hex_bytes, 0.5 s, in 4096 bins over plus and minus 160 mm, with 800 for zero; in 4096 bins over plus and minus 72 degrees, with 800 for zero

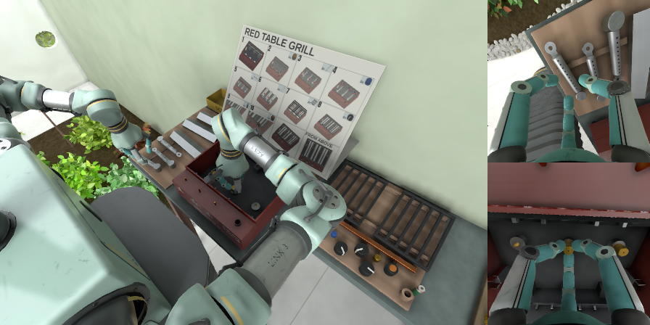R -74 634 434, -6 100 -6, -34 4 94, 13, tips 0 -15 147, 12 7 147, -12 7 147. L -401 622 574, 7 99 10, 58 -12 81, 38, tips 0 27 147, 23 -13 146, -23 -13 146. Base. Camera 676, -5 77 64, 100 7 0

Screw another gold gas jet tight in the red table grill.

8038008077FD8053B3DC58007C37FC83581D7FC7CA8167FF800800800800800800BC2800800800800800800800800800800800800
